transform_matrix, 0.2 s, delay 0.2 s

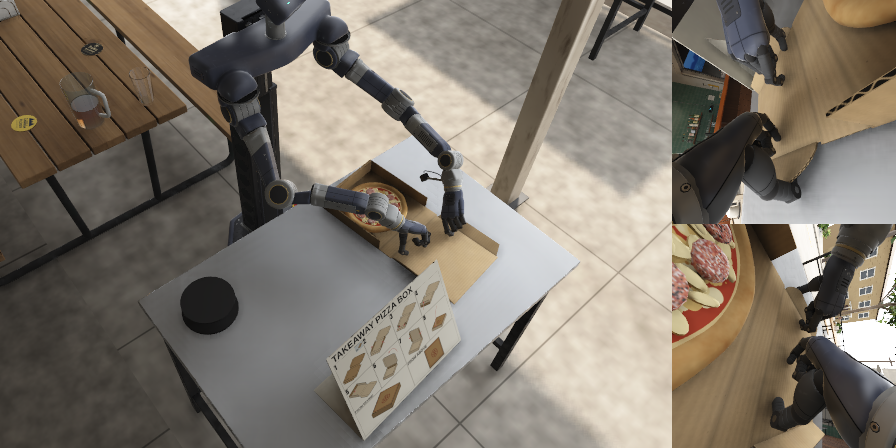R 706 -39 857, 49 -17 -86, 36 93 1, 36, tips 13 11 111, 15 81 112, 6 44 74, -10 41 66, -21 39 60. L 749 130 853, 49 12 -87, -33 94 -6, 29, tips 18 -16 108, 16 -76 107, 6 -44 74, -10 -40 66, -22 -39 59. Base. Camera 1209 -1069 2389, -39 48 -79, 74 67 4
right matrix: -0.797 0.355 0.488 0.706 0.310 0.935 -0.174 -0.039 -0.518 0.012 -0.855 0.857; gripper: 0.036; thumb: 0.013 0.011 0.111; index: 0.015 0.081 0.112; middle: 0.006 0.044 0.074; ring: -0.010 0.041 0.066; little: -0.021 0.039 0.060
left matrix: -0.808 -0.332 0.487 0.749 -0.316 0.941 0.119 0.130 -0.498 -0.058 -0.865 0.853; gripper: 0.029; thumb: 0.018 -0.016 0.108; index: 0.016 -0.076 0.107; middle: 0.006 -0.044 0.074; ring: -0.010 -0.040 0.066; little: -0.022 -0.039 0.059
base: 0.000 0.000 0.000

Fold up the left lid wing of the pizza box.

right matrix: -0.809 0.351 0.472 0.704 0.301 0.936 -0.180 -0.040 -0.505 -0.004 -0.863 0.842; gripper: 0.037; thumb: 0.017 0.011 0.113; index: 0.016 0.083 0.114; ring: -0.010 0.041 0.065
left matrix: -0.804 -0.333 0.494 0.750 -0.328 0.939 0.099 0.103 -0.497 -0.083 -0.864 0.870; gripper: 0.016; thumb: 0.017 -0.021 0.106; index: 0.017 -0.071 0.106; middle: 0.006 -0.044 0.071; ring: -0.010 -0.040 0.064; little: -0.021 -0.039 0.057
